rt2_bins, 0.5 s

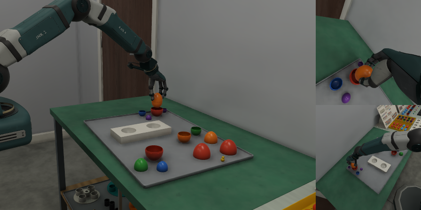R 762 88 99, -1 0 -100, 99 10 -1, 41, tips 15 18 124, 24 73 125, 6 74 125. Base. Camera -111 -878 440, 65 71 -28, 75 -67 3

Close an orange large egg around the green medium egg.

0 129 128 121 127 128 128 186 128 128 128 128 128 128 128 128 128 128 128 128
